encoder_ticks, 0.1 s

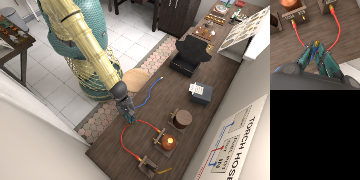R joints 156 18 -25 111 -12 -19 32, 678 -579 121, 33 -17 -93, -77 -62 -16, 15. Torso joints 428. Base. Camera 805 -814 889, -20 47 -86, 93 37 -2
3825,2250,1765,3305,1914,1831,2416,15,428,0,0,2048

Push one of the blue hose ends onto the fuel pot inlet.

3826,2259,1773,3284,1867,1813,2352,0,428,0,0,2048
